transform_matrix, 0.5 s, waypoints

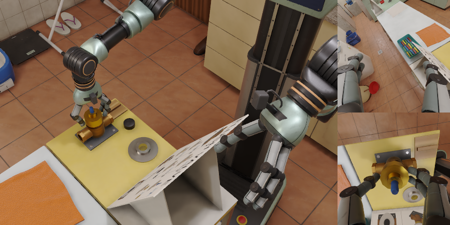R 437 -390 93, 0 1 -100, -96 27 0, 60, tips 0 -39 145, 12 38 146, -12 38 147. L 590 152 485, 70 -28 -66, -60 -72 -34, 126, tips 0 75 145, 12 -74 147, -12 -74 147. Base. Camera 938 245 1036, -53 -36 -77, -57 82 1
right matrix: -0.268 -0.963 -0.004 0.437 -0.963 0.268 0.005 -0.390 -0.004 0.005 -1.000 0.093; gripper: 0.060; thumb: 0.000 -0.039 0.145; index: 0.012 0.038 0.146; middle: -0.012 0.038 0.147
left matrix: 0.385 -0.603 0.699 0.590 -0.633 -0.723 -0.275 0.152 0.671 -0.337 -0.660 0.485; gripper: 0.126; thumb: 0.000 0.075 0.145; index: 0.012 -0.074 0.147; middle: -0.012 -0.074 0.147
base: 0.000 0.000 0.000

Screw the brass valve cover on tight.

right matrix: -0.658 -0.753 -0.003 0.437 -0.753 0.658 0.008 -0.391 -0.004 0.008 -1.000 0.092; gripper: 0.036; thumb: 0.000 -0.007 0.137; index: 0.012 0.013 0.141; middle: -0.012 0.013 0.142
base: 0.000 0.000 0.001
